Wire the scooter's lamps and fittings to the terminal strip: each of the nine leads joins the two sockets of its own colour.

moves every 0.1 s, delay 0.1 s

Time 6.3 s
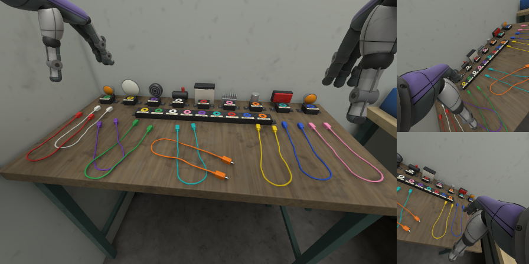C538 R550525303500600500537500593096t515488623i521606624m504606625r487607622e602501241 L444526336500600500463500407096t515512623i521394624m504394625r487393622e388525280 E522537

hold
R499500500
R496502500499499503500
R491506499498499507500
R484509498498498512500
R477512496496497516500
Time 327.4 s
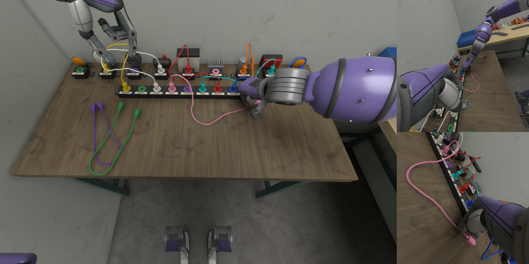C563 R544619339522597511449501586000t508546624i518545624m506544570r490540561e607543278 L461557323511597476409500458015t515474624i515432625m506457574r490460566e388520270 E500562

R499499498500501500500t509517494m500500497r500501497
R498498496500503500500m500500497
R497497492500505500500m500500497r500501498
R496496488500508500500m500500497r500501498
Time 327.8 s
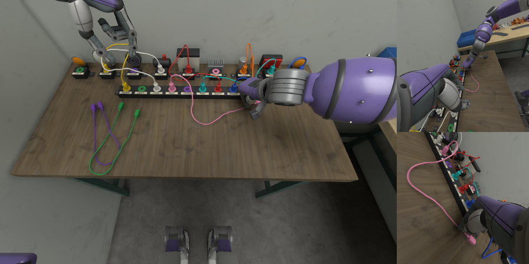C563 R544618338522597511452501588000t508546624i518545623m506545568r490541558e607543278 L461557323511597476409500458015t515474624i515432625m506457574r490460566e388520270 E500562

R495496485500510500500m500500497
R494498482500511500500t507497501i499506502m500499499r500500501
R494500482500510500500i500506502m500499503r500499505
R494502483500510500500t507499500i501503501m500499505r500499506
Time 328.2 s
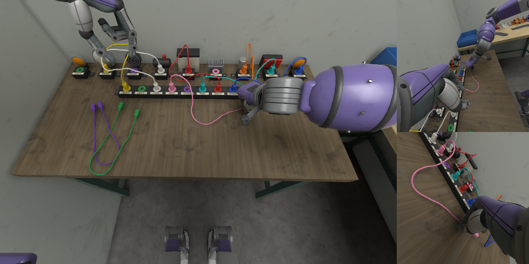C563 R542617331523597507465501594000t508544624i517547624m506544566r490542557e607545278 L461557323511597476409500458015t515474624i515432625m506457574r490460566e388520270 E500562

R495503486500509500500t506502499i501500500
R496503490500507500500t506503499i501499500
R498502493500504500500t505501499i500501500
Rt505495500i500506501m500500502r500499502
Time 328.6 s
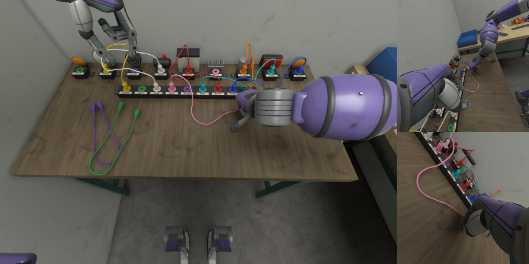C563 R540618326523597505477501597000t509545623i519548625m506544570r490541563e605548279 L461557323511597476409500458015t515474624i515432625m506457574r490460566e388520270 E500562

Rt504488501i499513502m500500503r500499503
Rt504488501i499518502m500500503
Rt503491501i499515502m500500502r500500502
Ri499506499
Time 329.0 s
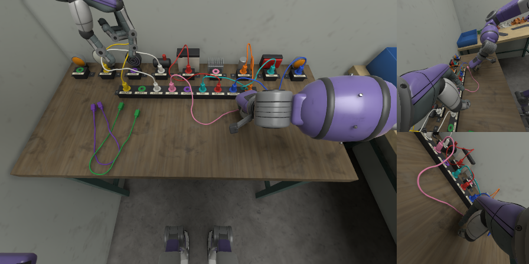C563 R540618325524597505477501597003t512533624i518559627m506544573r490540565e604549279 L461557323511597476409500458015t515474624i515432625m506457574r490460566e388520270 E500562

Rt501499500
Ri498499499
R499499500t501501500
R499496500i499500500e500495502
R500487500e502490502
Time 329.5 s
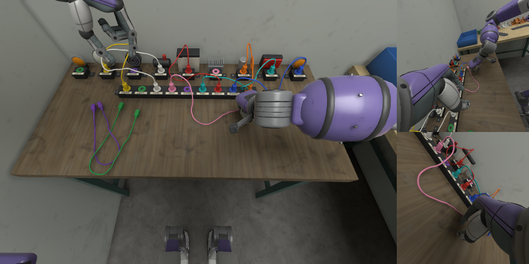C563 R540618325524597505477501597007t514531624i516562626m506544574r490540566e604549279 L461557323511597476409500458015t515474624i515432625m506457574r490460566e388520270 E500562

R500476500
R500477500
R500487500t501500501i499500500
hold
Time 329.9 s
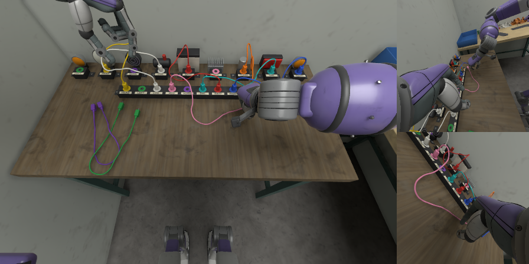C563 R540610325523597505477500597006t514532624i516562626m506544574r490540566e605544279 L461557323511597476409500458015t515474624i515432625m506457574r490460566e388520270 E500562

hold
R500500500
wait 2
R503487498t500496500i500504500
R506473496500498501500t500494500i500506500
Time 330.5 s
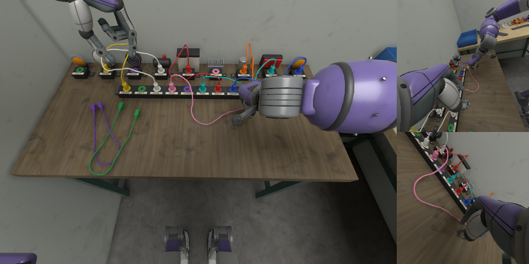C563 R540609325524597505477501597006t515532625i515562626m506544574r490540566e606544279 L461557323511597476409500458015t515474624i515432625m506457574r490460566e388520270 E500562

R511465495500492503500
R515463494500486504500t500502500i500498500
R517468496500483505500t501509498i501491498m500500499r500500499
R515478500500482505500t501504500i500497500m500499500r500500499
